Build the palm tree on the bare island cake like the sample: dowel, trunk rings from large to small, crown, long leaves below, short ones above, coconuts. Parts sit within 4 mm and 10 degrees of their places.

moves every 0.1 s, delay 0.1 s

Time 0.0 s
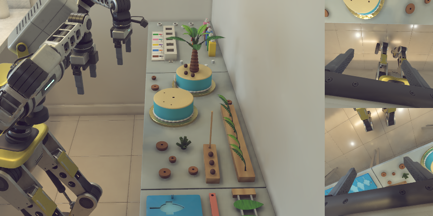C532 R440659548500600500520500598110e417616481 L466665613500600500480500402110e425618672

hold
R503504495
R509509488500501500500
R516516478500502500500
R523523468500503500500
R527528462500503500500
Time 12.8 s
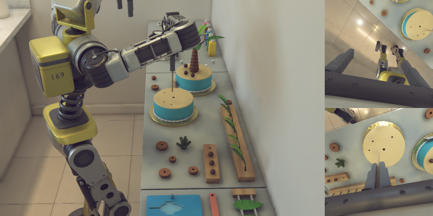C532 R520687633500600499501501600006e531620564 L469640680500600500546500411110e401593701

B532501507
B518501504
hold
hold
hold
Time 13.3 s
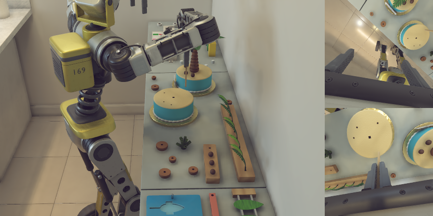C532 R529687640500600499499501600006e540620570 L477640687500600500548500412110e408593705

hold
R501501500500501500500
hold
hold
hold
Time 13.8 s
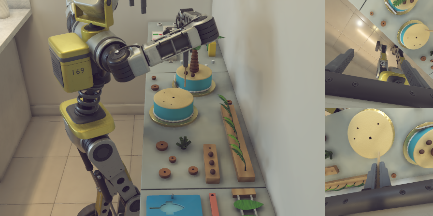C532 R529687640500600499500501600006e540620570 L477640686500600500548500412110e408593705

R495504497
R488508493
R481513489
R478515488
R481513490500499500500
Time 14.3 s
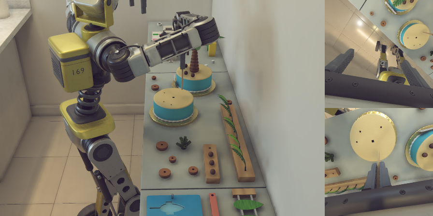C532 R524690637500600499500501600006e540620569 L477640687500600500548500412110e408593705

R487509493
R494505496
hold
hold
hold
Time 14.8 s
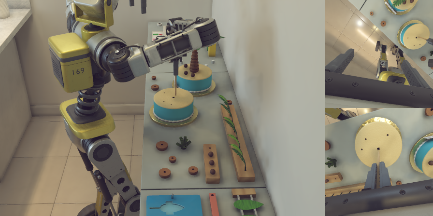C532 R518695634500600499499501600006e541621568 L477640687500600500548500412110e408593705

R495502500
R491504499
R493506500501500500500
R497506500
R500507500
R500508500
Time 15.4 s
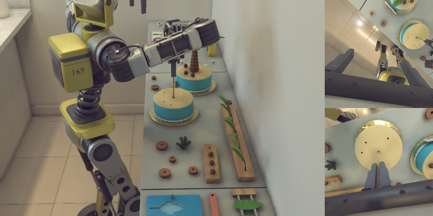C532 R516697634500600500499500600006e541622569 L477640687500600500548500412110e408593705

R500510500
R500514500
R500519500
R500523500
R500526499
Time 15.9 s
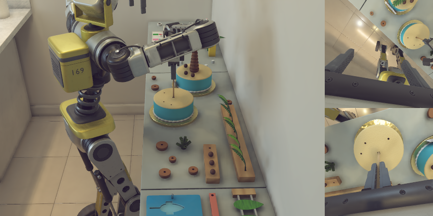C532 R516701634501600500500500600006e541625571 L477640686500600500548500412110e408593705

R501527499e501512505
R501525499e501509504
R500522499
R500521499
R500520499
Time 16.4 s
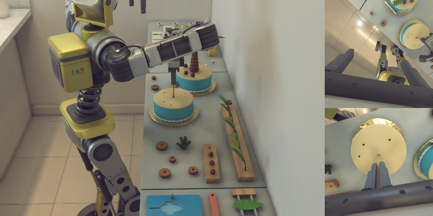C532 R516707634501600500500500600006e541627572 L477640686500600500548500412110e408593705

hold
R500513499
hold
hold
R500514499
R500516499
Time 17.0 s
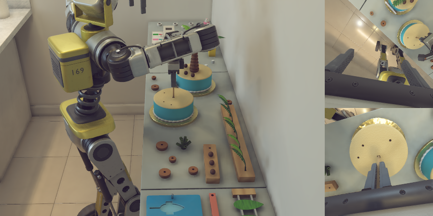C532 R516709634501600500500500600006e541628572 L477640686500600500548500412110e408593705

R500516499
R500516499
hold
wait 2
R501501501
hold
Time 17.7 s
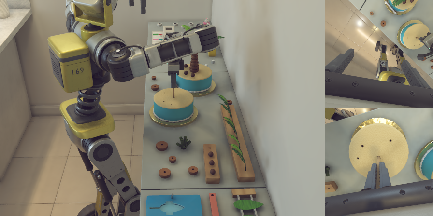C532 R516710634501600500500500600006e541629572 L477640686500600500548500412110e408593705

R501501501500500500500
hold
R500500500500500500500
hold
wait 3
R500500500500500500520
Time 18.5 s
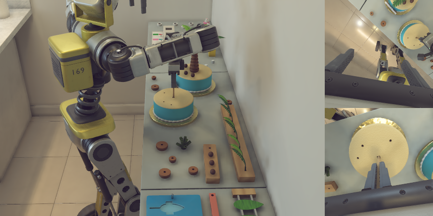C532 R516710634500600500500500600006e542629572 L477640687500600500548500412110e408593705

hold
hold
hold
R500497500
R500492499
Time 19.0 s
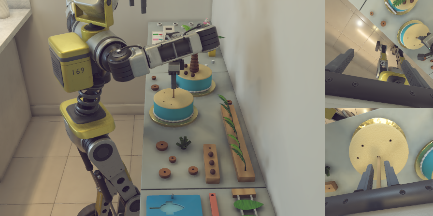C532 R516710634500600500500500600026e542629572 L477640687500600500548500412110e408593705

R499478499
R499459500
R500446501
R500442501
R492462492500499502500
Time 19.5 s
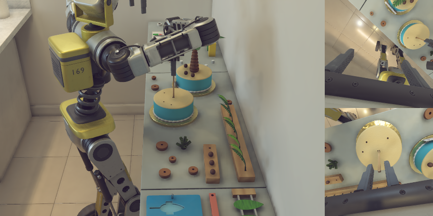C532 R516688634500600500500500600026e540618568 L477640687500600500548500412110e408593705

R479498478500497506500e502498484
R470525468499495509539
R467533464499494509500
R469534462499494509500
R473535460498494509500
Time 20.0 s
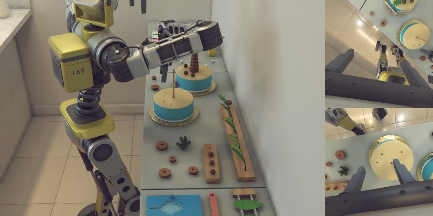C532 R503695620488599499492500600065e542621561 L477640687500600500548500412110e408593705

R479535459498494510500e507523476
R484535457498494510500
R490535456498494509500
R496535455498494509500
R503534455498494509500
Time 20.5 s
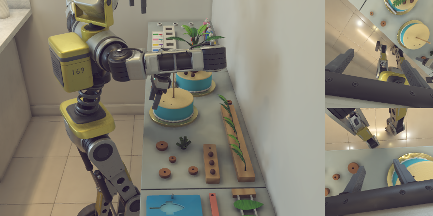C532 R493714598472596494481500598065e545634546 L477640687500600500548500412110e408593705

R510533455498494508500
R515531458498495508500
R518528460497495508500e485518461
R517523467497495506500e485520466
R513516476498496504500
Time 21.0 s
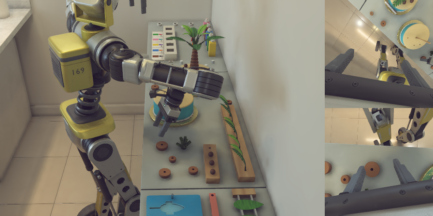C532 R499730575458590487471500596065e539646522 L477640687500600500548500412110e408593705

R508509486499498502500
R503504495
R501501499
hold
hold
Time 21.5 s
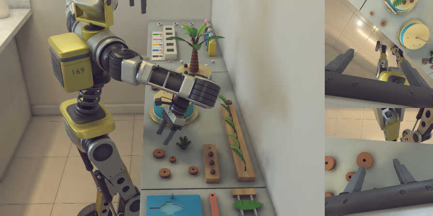C532 R502734569455588485469500595065e536649516 L477640687500600500548500412110e408593705

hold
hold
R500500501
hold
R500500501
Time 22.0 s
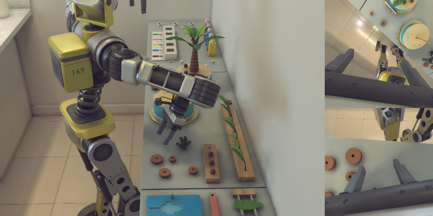C532 R502734570456588485468500595065e536649516 L477640687500600500548500412110e408593705

hold
hold
R497500489499500504500
R494500477497500508500
R492499464496500511500
R490498456495500513500e478504470
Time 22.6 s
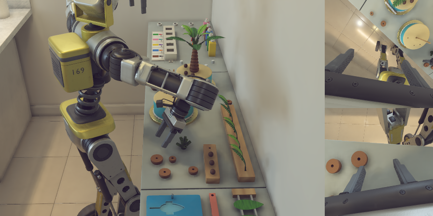C532 R500734561447583482468500595065e532650510 L477640687500600500548500412110e408593705

R491499462496500512500
R494499473497500509500
R497499487
R499500496
hold
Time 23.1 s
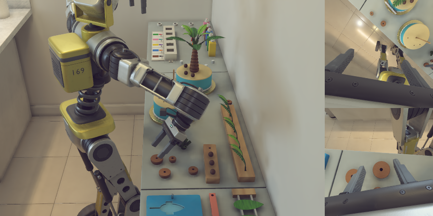C532 R497733549436574479469500595065e525650502 L477640687500600500548500412110e408593705

hold
R498504500
R497510500
R497518499
R499523500
R500519500e504511508
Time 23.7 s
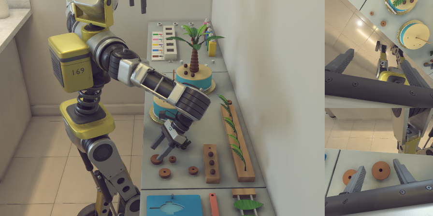C532 R496739548436574479469500595065e528653505 L477640687500600500548500412110e408593705

R500512500500500500500e500510503
R500506500
hold
hold
R500500500500500500482
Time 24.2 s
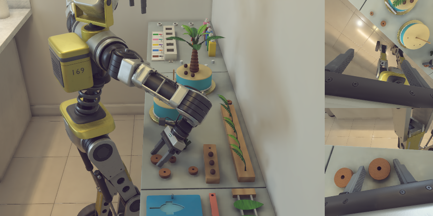C532 R496743549436574479468500595065e528656506 L477640687500600500548500412110e408593705

hold
hold
hold
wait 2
R500492500
R500484500
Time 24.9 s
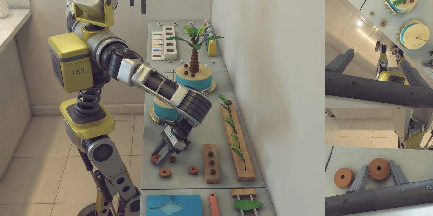C532 R496743548436574478468501595048e527655505 L477640687500600500548500412110e408593705

R500479500
R501478503500501500500
R504478515500505500500
R509478530500511500500
R512474543500516500500
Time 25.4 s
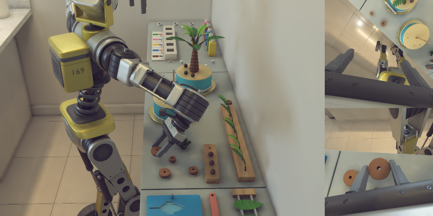C532 R497733551436574481472500596048e525652502 L477640686500600500548500412110e408593705

R515470550500519500500
R516467553500520501500
R516467553500520501500e514491518
R517467553500520500500
R517467554500520500500
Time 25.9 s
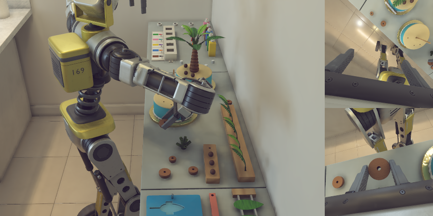C532 R505717577433574503505501600048e532649509 L477640686500600500548500412110e408593705

R517468554500520500500
R517468553500520500500
R517467553500520500500
R518467553501520500500e511486524 Le500500499
R518469551501520500500
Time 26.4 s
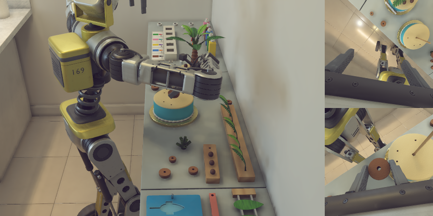C532 R515699606439574526541502591048e539644521 L477640687500600500548500412110e408593705

R516471547500518500500
R512477536500514500500
R509484525501510500500
R505493512
hold
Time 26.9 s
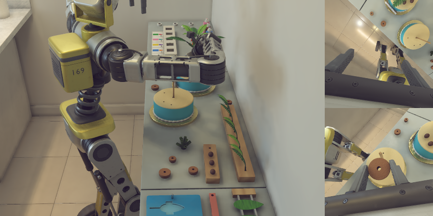C532 R522685628449574543565501576048e543638532 L477640687500600500548500412110e408593705

hold
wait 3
R500500499
hold
hold
hold
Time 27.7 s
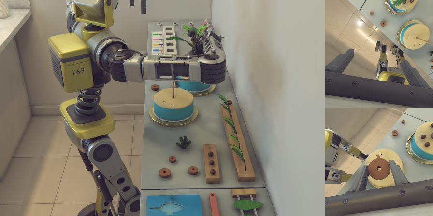C532 R523685628449574544566501575048e543638533 L477640687500600500548500412110e408593705

R495500504
R490501508500501500500
R487501511
R486500511500500499500
R487500510
R489501509
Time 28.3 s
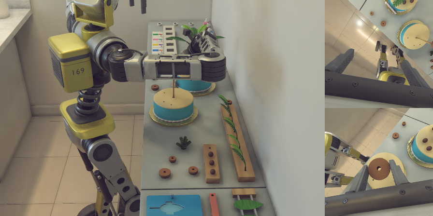C532 R517685633450574544566500575048e544637537 L477640687500600500548500412110e408593705

R494503506500501500500
R498505502e500496503
R499507500e500498502
R500509500e500503501
R500517499
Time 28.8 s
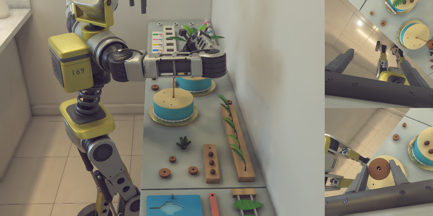C532 R515688635450575545567500574048e544637539 L477640687500600500548500412110e408594705

R500524499
R500528499
R500529500
R500529500
R500529499
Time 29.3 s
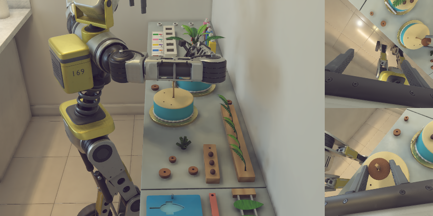C532 R515701635450574545567500574048e545644541 L477640687500600500548500412110e408594704

R500529499
R500528500
R500528499
R500526499
R500520499
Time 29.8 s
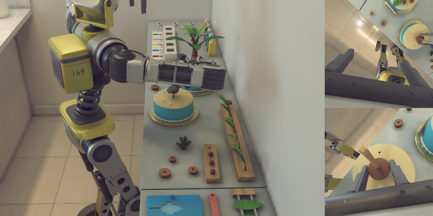C532 R515717635450574545567500574048e544653542 L477640687500600500548500412110e408594704

R500513499
R499506499
R500502499
hold
hold
R500500499499500500513
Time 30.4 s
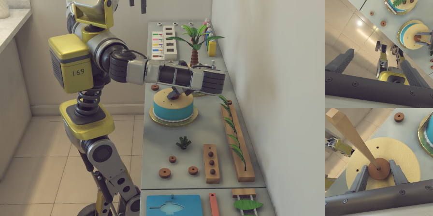C532 R515722635450574545567500574048e544655543 L477640687500600500548500412110e408594704

hold
hold
hold
R502496499
R506491495
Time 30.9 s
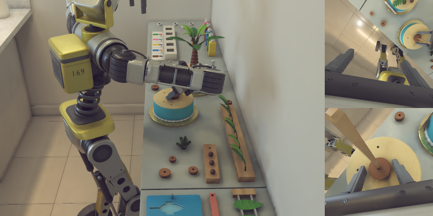C532 R515722634450575544567501574061e544654543 L477640687500600500548500412110e408594704

R511484491
R515477487
R510483474500493500500
R499498456500483500500
R491510442500475500500
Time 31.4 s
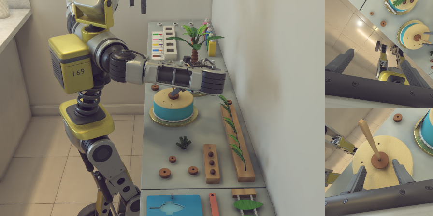C532 R520714627449575543564500577061e543651535 L477640687500600500548500412110e408594704

R488513436500471501500
R488513435500470501500e492500478
R489513435500470500500
R489513434500470500500
R490514433499471501500
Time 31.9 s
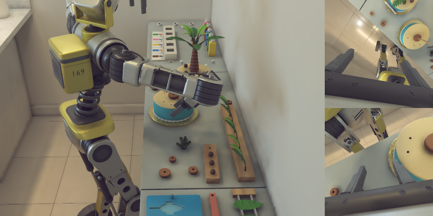C532 R513720591434575509514500599061e537652519 L477640687500600500548500412110e408594704

R491514433499471501500
R491514434499470500500
R492514434499470500500e488497481
R492514434499470500500e486496479
R493513436500471500500e483496477
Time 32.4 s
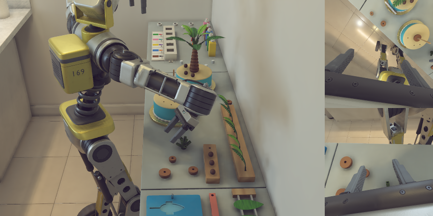C532 R508727559437574477466500594061e531652509 L477640687500600500548500412110e408594704

R494512438500472500500
R495511448500476500500
R497508462499482500500
R499505477499489500500
hold
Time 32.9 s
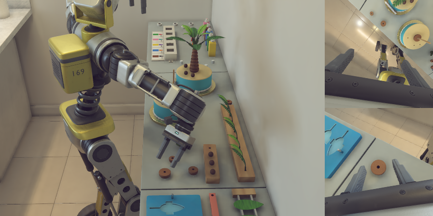C532 R505733529454574451427500568061e521651498 L477640686500600500548500412110e408594704

R500501498500498499500
hold
R500500500500500500500
R499502501500501500500
R497506502
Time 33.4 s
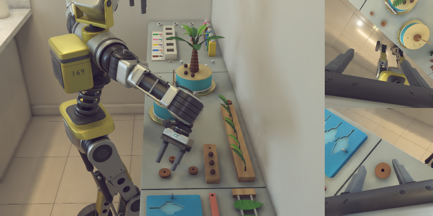C532 R505733528456574449425500566061e521651497 L477640687500600500548500412110e408594704

R496513501500501500500
R497521500
R499522500
R500516500
R500509500
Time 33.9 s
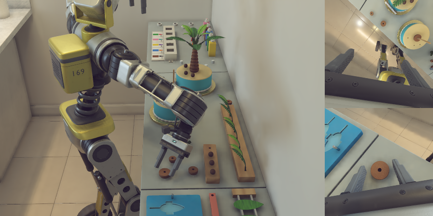C532 R503742528455574450426500567061e524654502 L477640687500600500548500412110e408594704

hold
hold
R501500500501500500481
hold
hold
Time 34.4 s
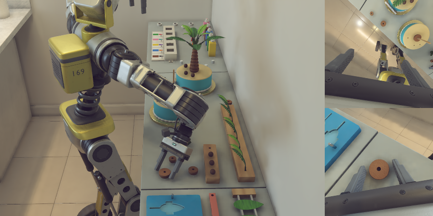C532 R504743528455574450426500567044e524654502 L477640687500600500548500412110e408594704

hold
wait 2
R500492500
R500484500
R499479501
R500479503499501500500
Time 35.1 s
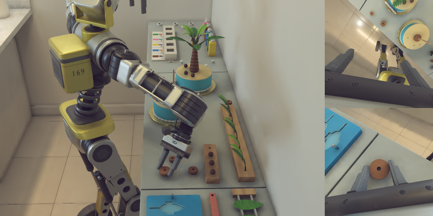C532 R504739528455574451426500567044e522652499 L477640687500600500548500412110e408594704

R502479516499507500500
R504480532500514500500
R506477546500521500500
R507474554500525500500
R508472558500526500500
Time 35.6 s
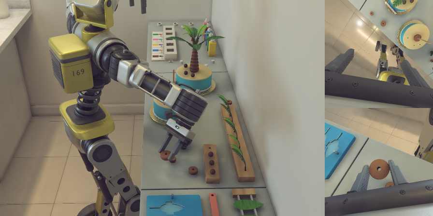C532 R505728540447574460440500580044e525651501 L477640687500600500548500412110e408594704

R508471559500526500500
R509471559500526500500
R509472559500526500500e514493519
R509472558500526500500e513491519
R510472558501527500500e511491518
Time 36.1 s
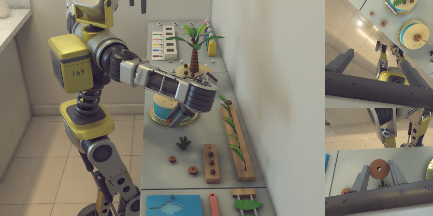C532 R511711575434575492489501599044e534648513 L477640687500600500548500412110e408594704

R510472559501527500500
R511471559500526500500
R511471559500526500500
R512472558501526500500
R512473556501526500500
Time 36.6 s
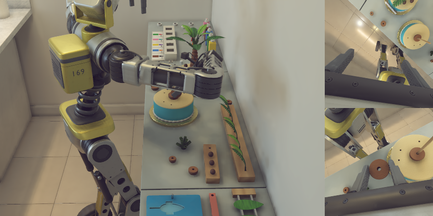C532 R517696607438575524537501593044e540643524 L477640687500600500548500412110e408594704

R512475552501524500500e507486522
R509481541500519500500
R506488527500513500500
R504494513
R502498504501502499500
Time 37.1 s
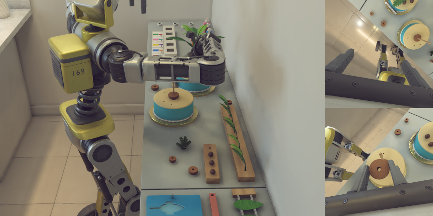C532 R522685628449574543566501575044e543638533 L477640687500600500548500412110e408594704

hold
hold
R495501503
R490501507
R487501510
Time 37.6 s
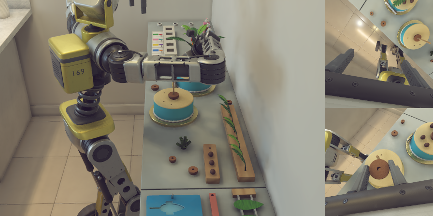C532 R521685630450574544566500575044e543638534 L477640686500600500548500412110e408594704

R487500510
R488500509
R490501508
R494503505
R498506502
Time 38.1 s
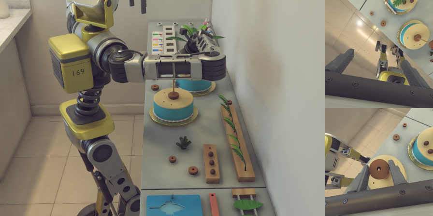C532 R515686635450575544566500575044e544638539 L477640687500600500548500412110e408594704

R500509500
R500511500
R500518500
R500526499
R500529499e501511502
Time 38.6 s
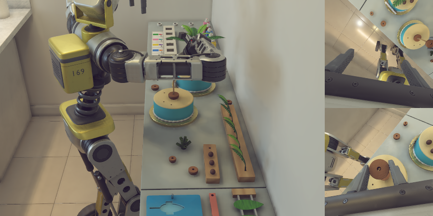C532 R515691635450574544566500575044e544640539 L477640687500600500548500412110e408594704

R500530499e501510503
R500531500
R500530500
R500529500
R500528499
